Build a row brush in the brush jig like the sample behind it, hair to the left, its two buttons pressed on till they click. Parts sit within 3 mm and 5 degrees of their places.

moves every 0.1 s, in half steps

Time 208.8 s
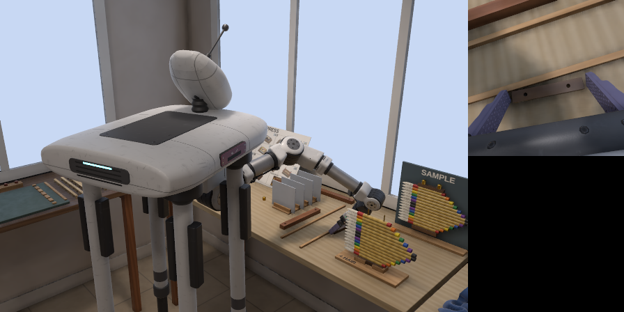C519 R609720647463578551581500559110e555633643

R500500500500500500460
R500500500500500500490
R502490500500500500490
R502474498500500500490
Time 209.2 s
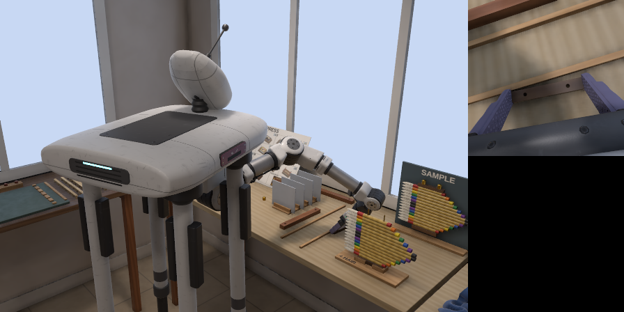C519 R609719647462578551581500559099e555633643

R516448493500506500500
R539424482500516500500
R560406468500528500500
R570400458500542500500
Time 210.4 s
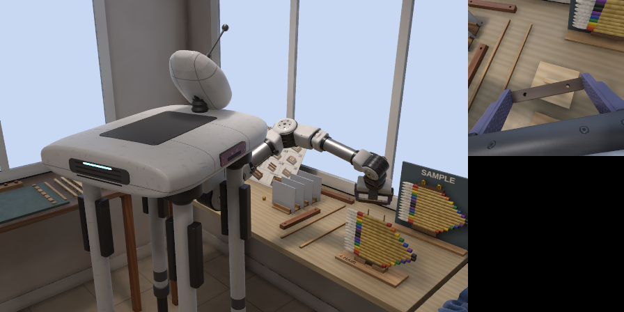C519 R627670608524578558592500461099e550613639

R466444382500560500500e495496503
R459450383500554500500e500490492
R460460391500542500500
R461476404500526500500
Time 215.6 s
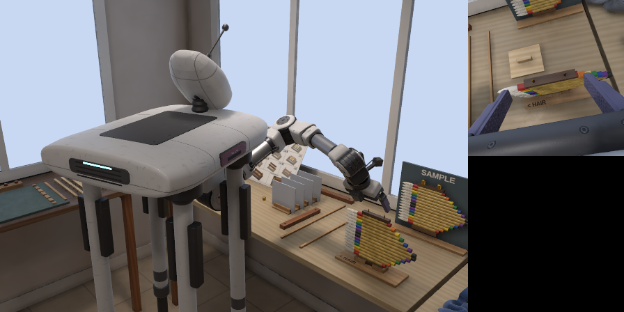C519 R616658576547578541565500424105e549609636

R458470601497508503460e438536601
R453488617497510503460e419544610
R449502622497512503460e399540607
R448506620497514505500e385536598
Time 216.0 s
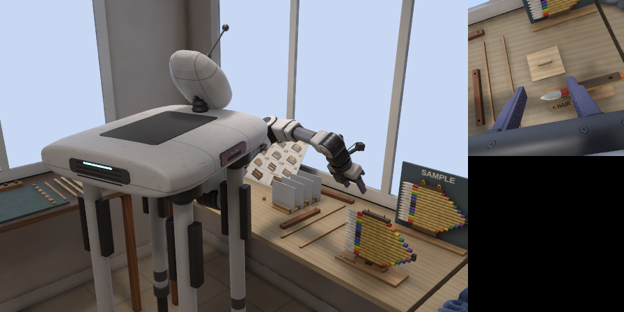C519 R607653597549579536560499420059e533616657

R448510620497516505500e373534585
R448512620496518507500
R448512620496518507500
R448514620496518507500
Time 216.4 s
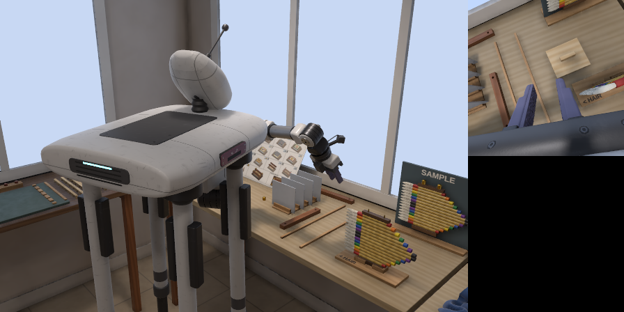C519 R596655621549582528550499414030e507626673

R448516620498518508500
R446516617498520508500
R448516618498520508500
R448518620496520509500
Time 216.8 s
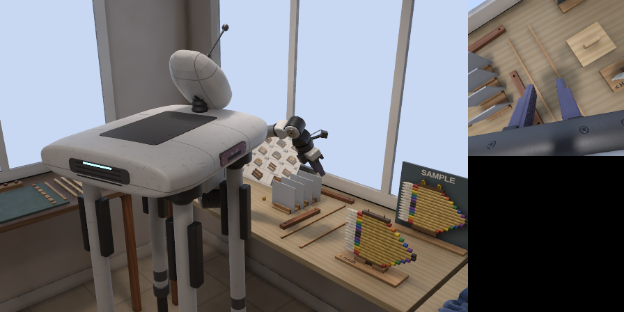C519 R585658645548585520538500408030e483639679

R448520620498520510500
R446520617498520510500e431554496
R446520617498520508500e444546492
R446522617498520508500
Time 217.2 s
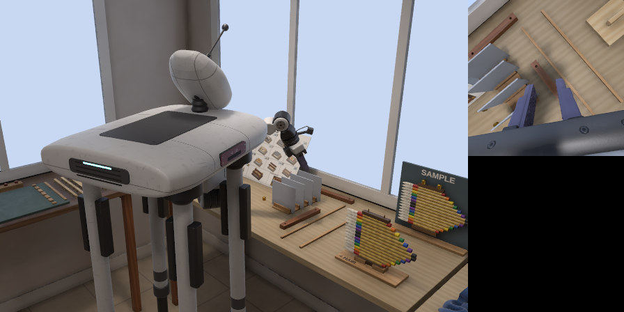C519 R574662673545589510523499403030e467650679

R446524619500520508500
R446526617500518508500
R448528618500518508500
R449532616500518508500
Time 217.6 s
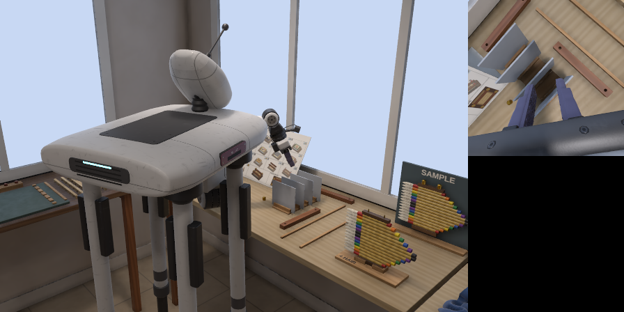C519 R564667694541591504511499401030e460654677

R449538616502516509500
R450546612503514507500
R453560606501512504500
R459576596501512504500
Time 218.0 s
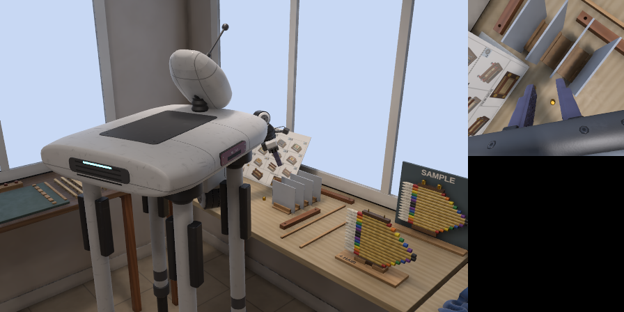C519 R552677720537593499499499400030e460657677

R470598573501508504500
R481612549503504505500e505556495
R491610525502502502500e500560492
R496594509
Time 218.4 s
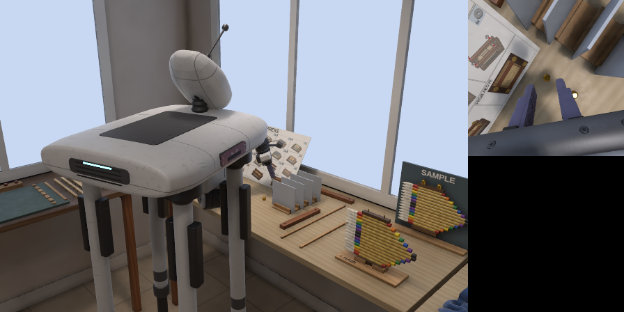C519 R548699731534594497494499400030e461666676

R499564504
R500540500
R500520500
hold
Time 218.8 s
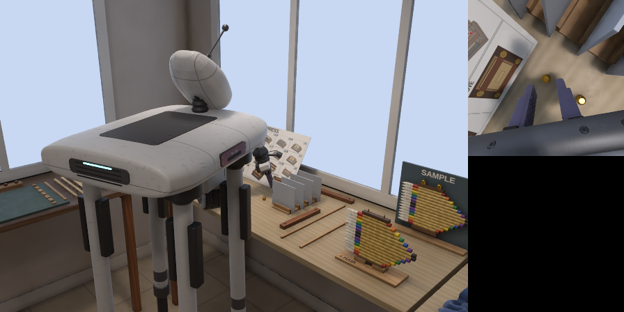C519 R547709731534594498494499400030e460671675

hold
hold
R512514501
R523530499
R521540498
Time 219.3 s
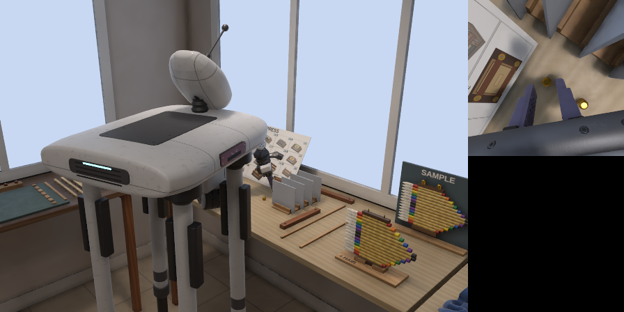C519 R550711731534594497494499400030e462672675

R508538502
R498532502
R498526500
R500518500
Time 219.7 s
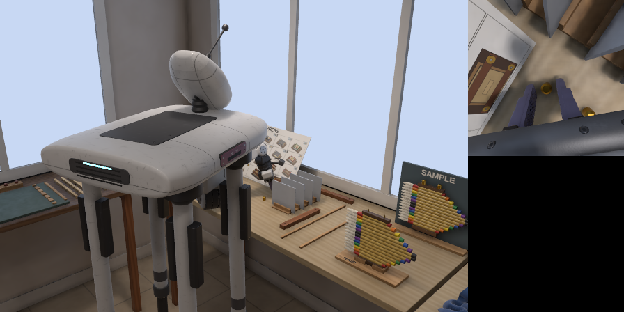C519 R550718731534594498494499400030e463675675

R500510500
hold
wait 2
R500500500500500500470
hold
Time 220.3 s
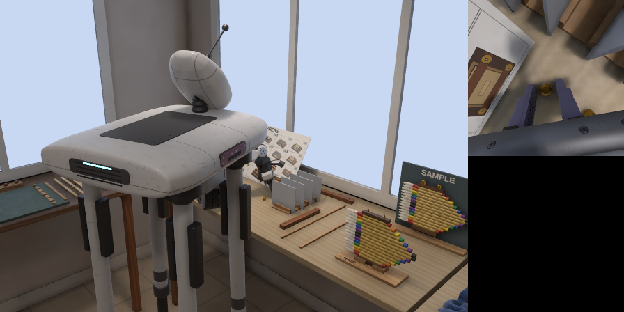C519 R550720731534594498494499400030e463676674

hold
hold
hold
hold
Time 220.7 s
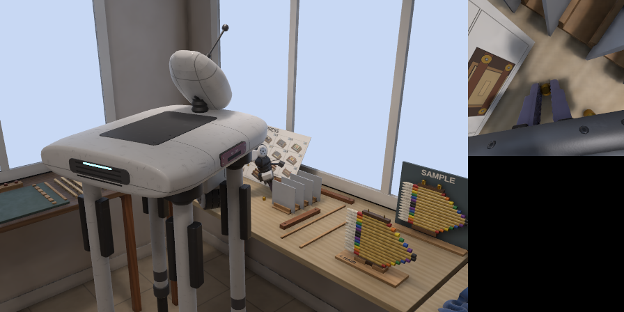C519 R551720731534594498494499400015e463676674

R500492500
R500474500
R500444500
R501410496
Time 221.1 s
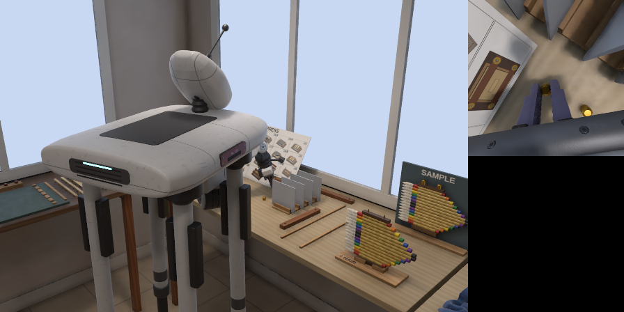C519 R550714731534594498494499400015e462673675

R503384486
R502372472
R503382447e489454504
R505400421
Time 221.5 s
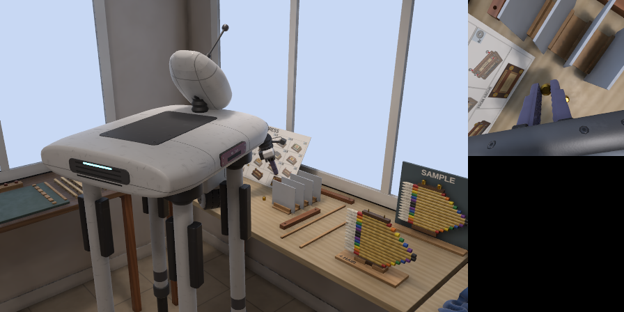C519 R551688723534594498495500400015e461662677

R508422395
R509440381500502500500
R511456371
R512466368
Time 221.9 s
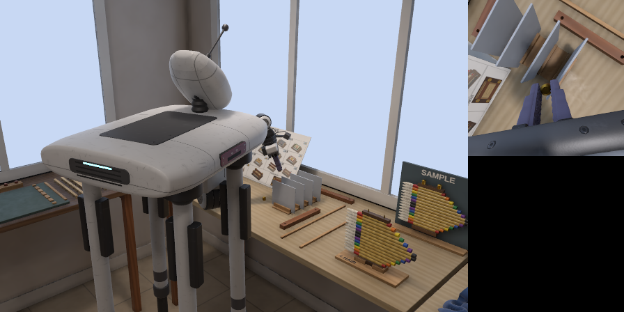C519 R553676699534594499494501400015e455658675

R514472366498502500500
R516476366498504500500e506492501
R521478365e517488506
R524482366498504500500e525486509
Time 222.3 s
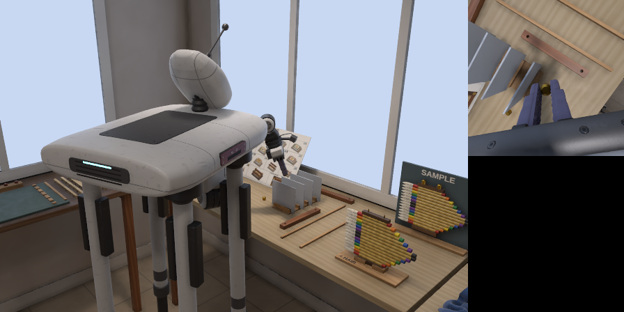C519 R556670672534594498493501400015e455656675

R529482365
R535482366498504500500
R540482368
R544482370498504500500
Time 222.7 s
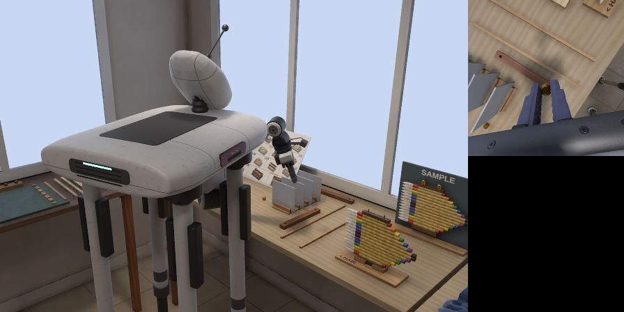C519 R563666646534594498491501400015e465649678

R550482372
R557482375498504500500e613446506
R565482379e626442496
R572482384e630440485
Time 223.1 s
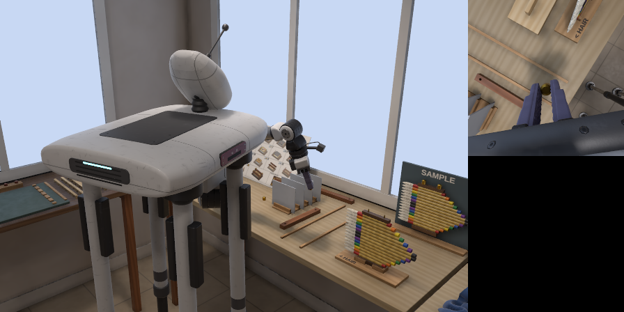C519 R575663621534594496489500401015e487637679

R577480388500502500500e633440473
R583480391498504500500
R586480396
R591482401498502498500
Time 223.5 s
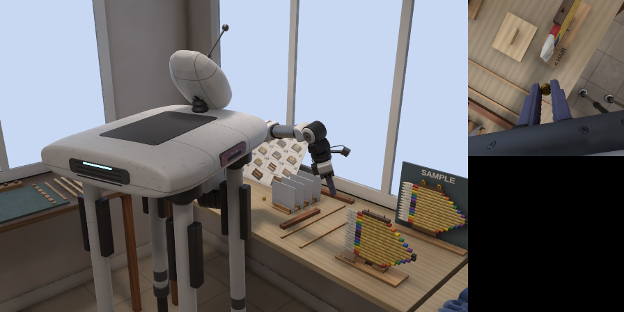C519 R591659599533594495487500401015e514625671

R594482404500502498500
R598486406e612474426
R590494415
R579506429
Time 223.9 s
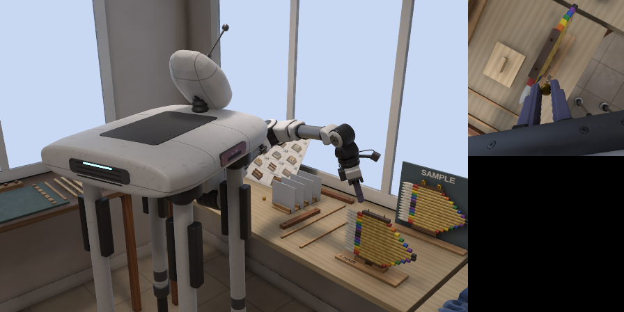C519 R610657580533594496486500401015e536619656

R555516452
R529524478
R511522496
R502514500498502500500
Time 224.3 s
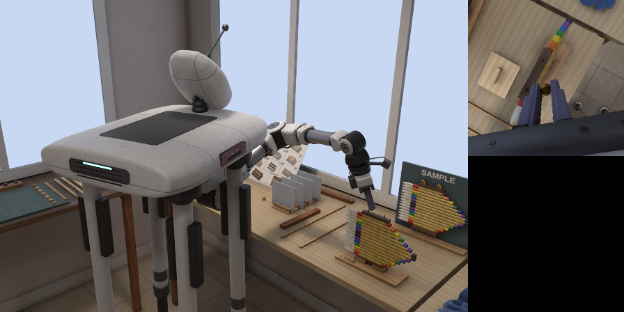C519 R615661575534594495486500401015e543619650

hold
hold
hold
R527502498
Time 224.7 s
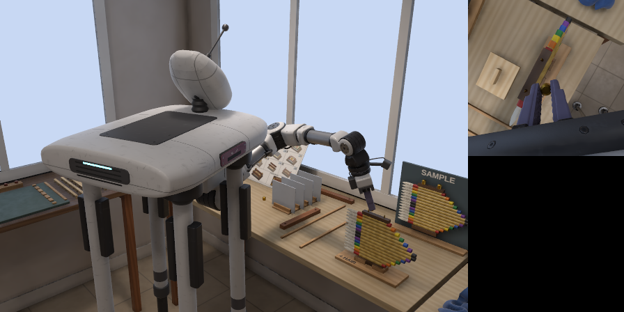C519 R615661575534594495486500401015e543620651

R550504494
R557508492
R546510494
R527510498
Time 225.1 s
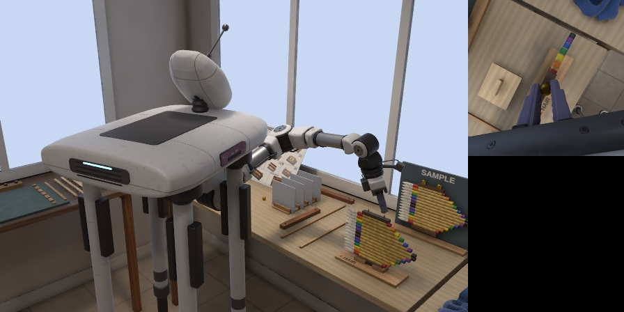C519 R626663574533594495486500401015e549621645

R510512500
R500510500
R500510500
R500510500
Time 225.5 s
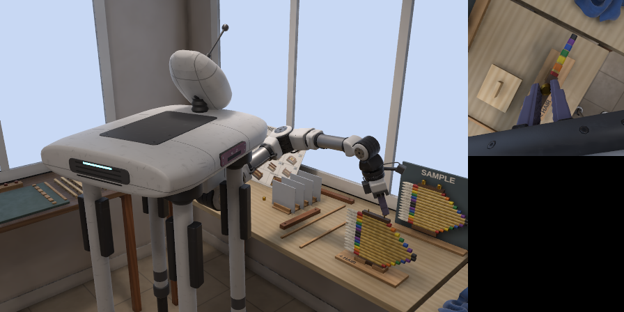C519 R626665574534594495486500401015e549622645

R500510500
R498508500
hold
R500500500
hold
R500500500
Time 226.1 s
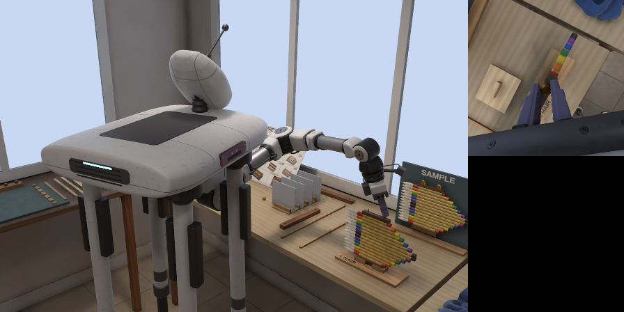C519 R626667574534594495486500401015e549623646

R500506500
R500510500
R500516500
R500520500
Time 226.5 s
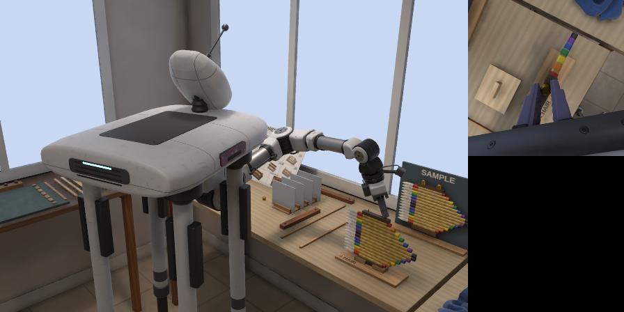C519 R626667574534594495485500401015e550624646

R500528502
R502534502
hold
hold
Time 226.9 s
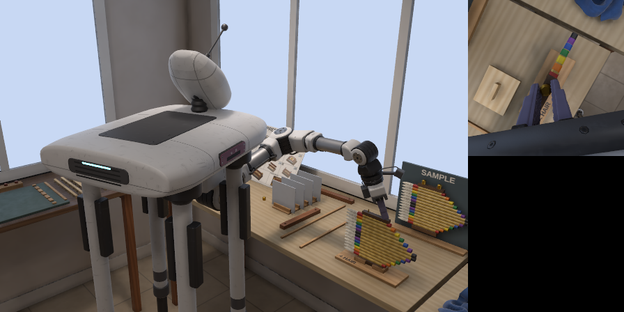C519 R626669573535593494485500401016e549624646

R502518502
R502512502
R502508502
R500502502
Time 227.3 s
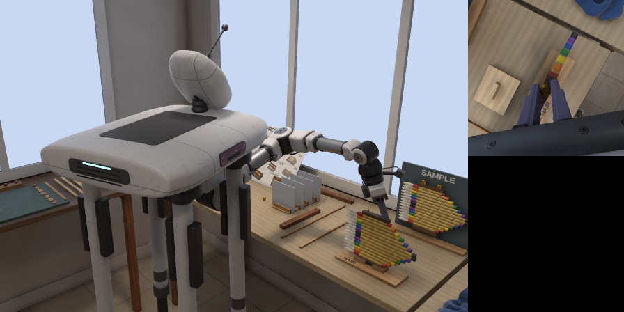C519 R626669573535594494485500401015e549624646

hold
hold
R500502502502498500515
hold
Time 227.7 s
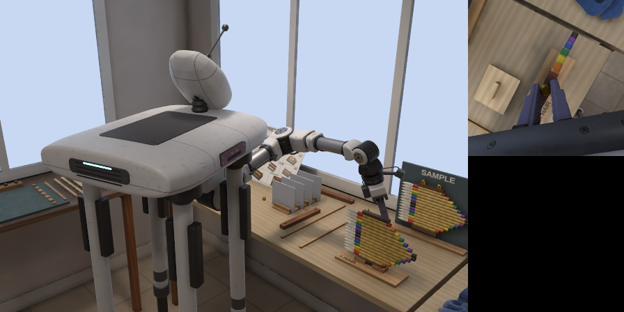C519 R626669573534594495486500401015e550624646

hold
hold
hold
hold
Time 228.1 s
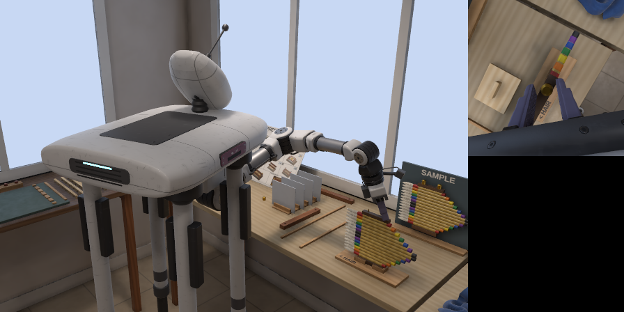C519 R626669574534594496486500401030e549624646

R500496498
R498484500
R493468505
R477458530
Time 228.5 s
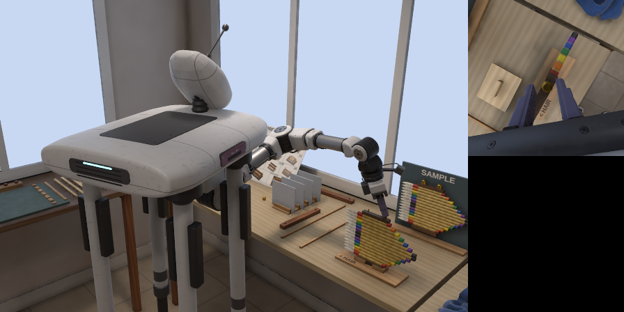C519 R625665574534594496486500401030e549622646

R461462559e454494545
R444476588
R435494605
R429502612
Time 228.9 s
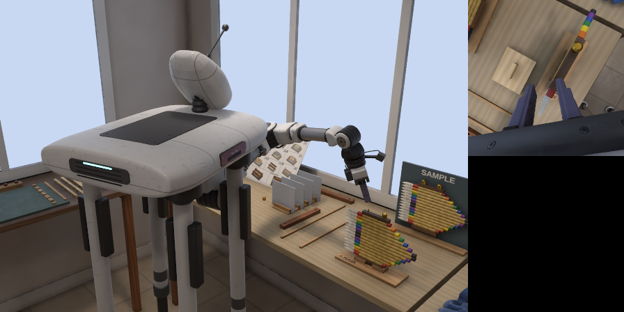C519 R616660590534594496486500401030e536622658

R429506612500498502500
R429508612
R429508612500498500500
R429508612502496500500e392536548
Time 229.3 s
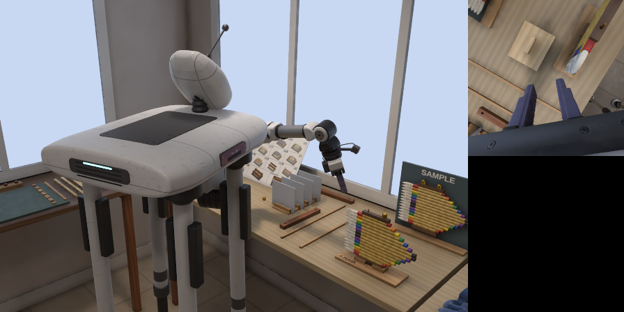C519 R599661616535594496488500401030e514627672

R429508612
R431510612
R431512612500498502500
R429510612500496502500
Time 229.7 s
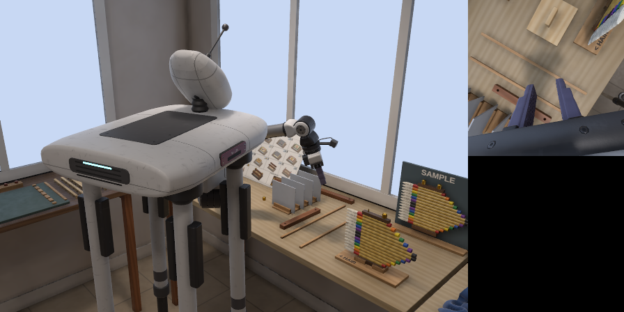C519 R585663638534594496489500401030e491635679

R429510612
R429512612502498500500
R431514612502496500500
R431514612
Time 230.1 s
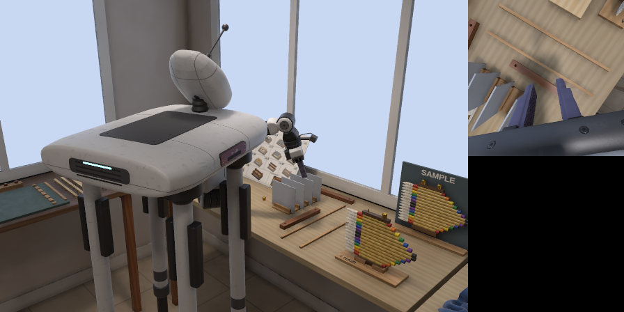C519 R572665658534594497491500400030e470643679

R430514610e429538487
R430516610500498500500
R430520610
R432522610500496500500
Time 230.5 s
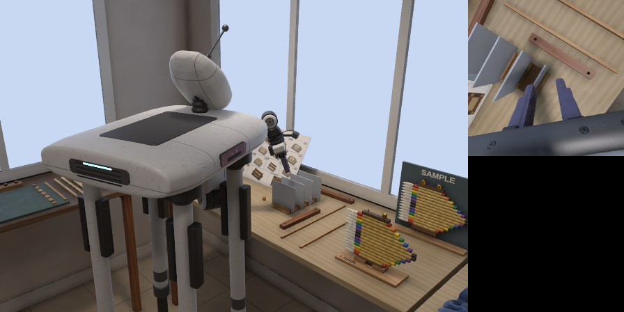C519 R556669684535594497493500400030e456650676

R432524610
R432530608
R432540606
R436554599502498500500
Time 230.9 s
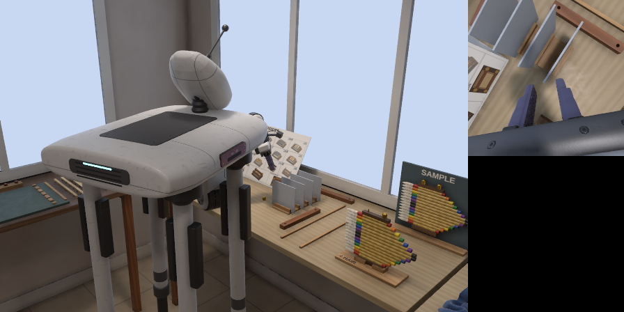C519 R544675703535594497494500400030e448655673

R444570590
R459594569
R472610545
R485608521
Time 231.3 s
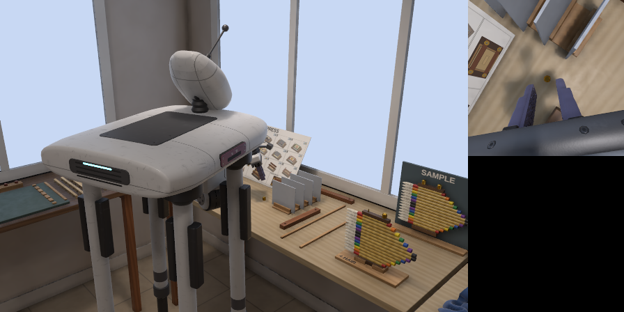C519 R535696718535594498494500400030e444665670

R494592509
R500566502
R500542500e501526494
R500518500e503516497
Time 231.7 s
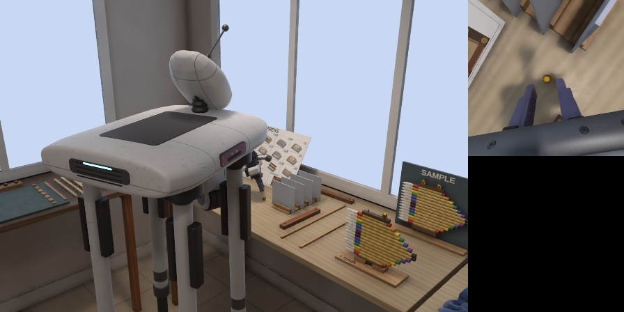C519 R534708719535594498494500400030e443672668

R500506500
hold
hold
R511514498
R521530498500500502500
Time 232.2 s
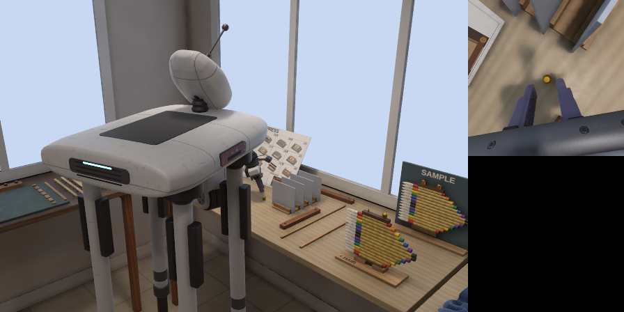C519 R535709719535594498494500400030e444674668

R519540498
R506538501
R498534500
R500526500
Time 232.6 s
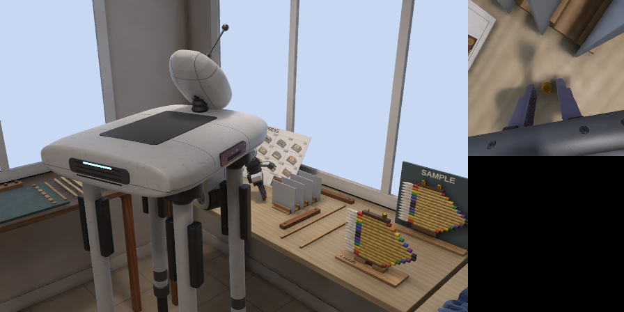C519 R537717718534594498494500400030e445677668

R500516500
R500510500
hold
hold
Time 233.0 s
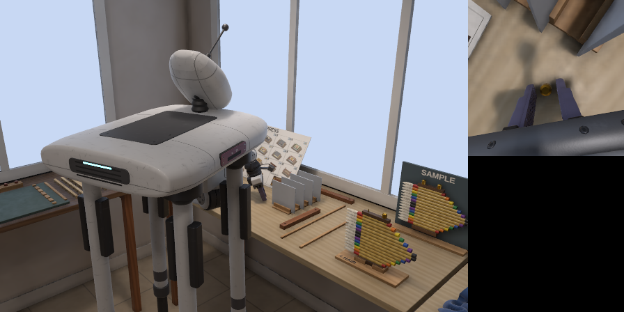C519 R537720718534594498494500400030e445678667

hold
R500500500500500500470
hold
hold
hold
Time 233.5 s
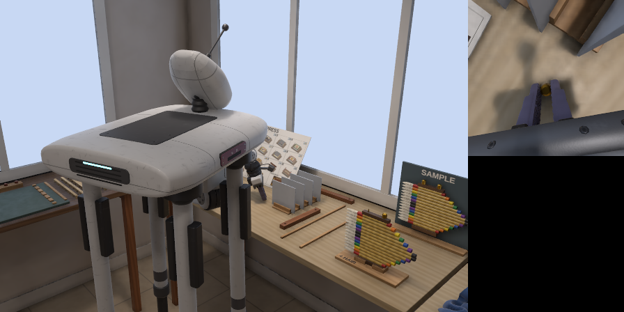C519 R537720718534594498494500400015e445678667

hold
hold
R500490500
R500474500
R500444500
